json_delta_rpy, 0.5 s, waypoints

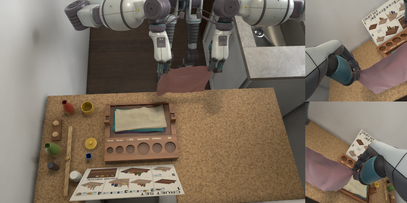R 655 -215 316, 10 1 -100, 99 4 10, 0, tips 19 56 151, 30 72 154, 6 73 153. L 651 2 318, 10 0 -100, -100 -1 -10, 0, tips 21 -51 152, 30 -69 154, 6 -68 154. Base. Camera 1215 -303 1214, -40 4 -91, 3 100 3

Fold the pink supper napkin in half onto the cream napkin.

{"right": {"position": {"x": 0.6, "y": -52.6, "z": 2.4}, "rotation": {"roll": 0.0, "pitch": 0.0, "yaw": -0.1}, "thumb": {"thumb_x": 3.4, "thumb_y": 8.1, "thumb_z": -2.8}, "index": {"index_x": -1.1, "index_y": -8.7, "index_z": -2.9}, "middle": {"middle_x": 0.0, "middle_y": -0.1, "middle_z": 0.0}}, "left": {"position": {"x": 0.2, "y": -53.0, "z": 2.5}, "rotation": {"roll": 0.0, "pitch": -0.1, "yaw": -0.1}, "thumb": {"thumb_x": 0.4, "thumb_y": -2.3, "thumb_z": -0.7}, "index": {"index_x": -0.2, "index_y": 1.6, "index_z": -0.1}, "middle": {"middle_x": 0.0, "middle_y": 0.1, "middle_z": 0.0}}, "base": {"forward": 0.1, "left": 0.0, "turn_left": 0.0}}
